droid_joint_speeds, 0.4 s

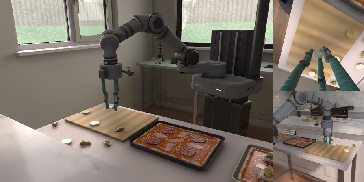R joints 28 -23 44 72 -21 76 -22, 645 -111 74, 0 0 -100, 6 100 0, 39. Torso joints 759. Base. Camera 1102 749 421, -54 -79 -28, -82 57 -2

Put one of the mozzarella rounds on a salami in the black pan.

[-0.23, -0.21, -0.18, 0.26, 0.04, -0.10, 0.47, 0.70, 0.000, 0.000, 0.000, 0.000]
